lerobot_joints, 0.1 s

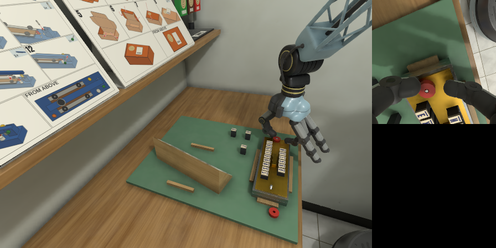R joints -35 56 -48 115 -114 -42 -31, 642 -24 54, 0 0 -100, -90 43 0, 29, tips 0 -30 159, 30 124 157, 0 23 160, -30 123 158. Torso joints 626. Camera 695 590 511, 37 -74 -56, -91 -40 -8
{"j1.pos": -35.1, "j2.pos": 55.8, "j3.pos": -47.7, "j4.pos": 115.4, "j5.pos": -113.7, "j6.pos": -41.8, "j7.pos": -30.8, "grip.pos": 19, "thumb_x.pos": 0.0, "thumb_y.pos": -29.8, "thumb_z.pos": 159.0, "index_x.pos": 30.3, "index_y.pos": 124.4, "index_z.pos": 157.2, "middle_x.pos": 0.0, "middle_y.pos": 22.9, "middle_z.pos": 159.9, "ring_x.pos": -30.3, "ring_y.pos": 123.3, "ring_z.pos": 158.3, "t1.pos": 625.7}

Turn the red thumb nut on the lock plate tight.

{"j1.pos": -34.0, "j2.pos": 56.5, "j3.pos": -47.8, "j4.pos": 114.1, "j5.pos": -114.2, "j6.pos": -42.6, "j7.pos": -30.6, "grip.pos": 16, "thumb_x.pos": 0.0, "thumb_y.pos": -23.3, "thumb_z.pos": 157.0, "index_x.pos": 30.3, "index_y.pos": 124.0, "index_z.pos": 157.6, "middle_x.pos": 0.0, "middle_y.pos": 22.9, "middle_z.pos": 159.8, "ring_x.pos": -30.3, "ring_y.pos": 125.1, "ring_z.pos": 156.4, "t1.pos": 625.5}
